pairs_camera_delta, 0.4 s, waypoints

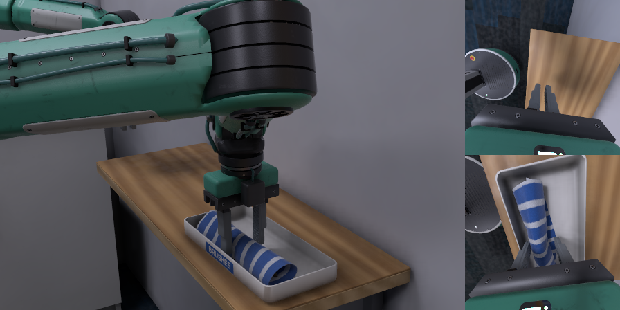R 17 138 987, 3 95 32, 87 -18 46, 49. L -230 -69 1349, 3 95 32, 91 -15 39, 10. Base. Camera 477, -3 -95 -32

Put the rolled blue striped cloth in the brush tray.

R: position x=+6 y=-3 z=+2 rotation rx=+0.3 ry=+0.0 rz=-0.2 grip=+7 | L: position x=+0 y=+0 z=+0 rotation rx=-0.1 ry=+0.0 rz=+0.0 grip=+1 | base forward=+0 left=+0 turn_left=+0.0
